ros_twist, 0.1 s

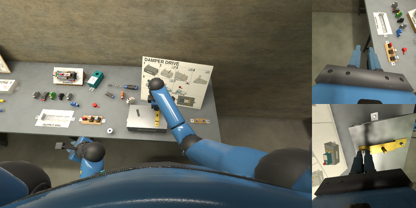R 502 -22 104, 0 0 -100, -99 10 0, 9. L 260 376 204, 26 72 -64, 94 -34 -1, 22. Base. Camera 96 -3 881, 49 -2 -87, -4 -100 0

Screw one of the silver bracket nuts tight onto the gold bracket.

right_twist: {linear: {x: 0.008, y: -0.002, z: -0.018}, angular: {x: 0.00, y: 0.00, z: 0.00}}
right_gripper: {position: 0.000}
left_twist: {linear: {x: 0.000, y: 0.000, z: 0.000}, angular: {x: 0.00, y: 0.00, z: 0.00}}
left_gripper: {position: 0.022}
cmd_vel: {linear: {x: 0.000, y: 0.000}, angular: {z: 0.00}}
